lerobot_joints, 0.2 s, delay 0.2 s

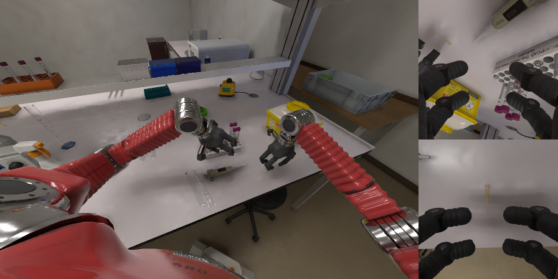R joints 56 14 -54 84 50 -105 96, 542 -65 965, 4 2 -100, 72 -70 2, 28, tips 18 -22 130, 18 22 130, -18 22 130, -18 -22 130. L joints 36 41 -35 133 49 -92 -32, 458 136 1063, 46 -33 -82, 13 94 -31, 41, tips 18 29 147, 18 -29 147, -18 -29 147, -18 29 147. Torso joints 540. Camera 93 34 1468, 65 30 -69, 42 -91 0
{"right_j1.pos": 55.9, "right_j2.pos": 14.4, "right_j3.pos": -54.4, "right_j4.pos": 84.2, "right_j5.pos": 50.3, "right_j6.pos": -105.3, "right_j7.pos": 96.4, "right_grip.pos": 22, "right_thumb_x.pos": 18.4, "right_thumb_y.pos": -22.2, "right_thumb_z.pos": 130.5, "right_index_x.pos": 18.4, "right_index_y.pos": 21.8, "right_index_z.pos": 130.5, "right_middle_x.pos": -18.4, "right_middle_y.pos": 21.8, "right_middle_z.pos": 130.5, "right_ring_x.pos": -18.4, "right_ring_y.pos": -21.5, "right_ring_z.pos": 130.5, "left_j1.pos": 36.0, "left_j2.pos": 40.6, "left_j3.pos": -35.5, "left_j4.pos": 133.2, "left_j5.pos": 49.0, "left_j6.pos": -91.6, "left_j7.pos": -32.4, "left_grip.pos": 33, "left_thumb_x.pos": 18.4, "left_thumb_y.pos": 28.7, "left_thumb_z.pos": 146.9, "left_index_x.pos": 18.4, "left_index_y.pos": -28.8, "left_index_z.pos": 146.6, "left_middle_x.pos": -18.4, "left_middle_y.pos": -28.7, "left_middle_z.pos": 146.6, "left_ring_x.pos": -18.4, "left_ring_y.pos": 28.7, "left_ring_z.pos": 146.6, "t1.pos": 539.7}

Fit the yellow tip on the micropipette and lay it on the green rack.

{"right_j1.pos": 56.5, "right_j2.pos": 12.6, "right_j3.pos": -54.7, "right_j4.pos": 80.2, "right_j5.pos": 50.6, "right_j6.pos": -106.1, "right_j7.pos": 96.2, "right_grip.pos": 22, "right_thumb_x.pos": 18.4, "right_thumb_y.pos": -22.6, "right_thumb_z.pos": 130.6, "right_index_x.pos": 18.4, "right_index_y.pos": 22.1, "right_index_z.pos": 130.3, "right_middle_x.pos": -18.4, "right_middle_y.pos": 22.1, "right_middle_z.pos": 130.3, "right_ring_x.pos": -18.4, "right_ring_y.pos": -21.9, "right_ring_z.pos": 130.6, "left_j1.pos": 47.0, "left_j2.pos": 35.8, "left_j3.pos": -52.3, "left_j4.pos": 128.6, "left_j5.pos": 45.1, "left_j6.pos": -103.5, "left_j7.pos": -44.1, "left_grip.pos": 33, "left_thumb_x.pos": 18.4, "left_thumb_y.pos": 28.7, "left_thumb_z.pos": 147.0, "left_index_x.pos": 18.4, "left_index_y.pos": -28.8, "left_index_z.pos": 146.9, "left_middle_x.pos": -18.4, "left_middle_y.pos": -28.8, "left_middle_z.pos": 146.9, "left_ring_x.pos": -18.4, "left_ring_y.pos": 28.7, "left_ring_z.pos": 146.9, "t1.pos": 538.6}
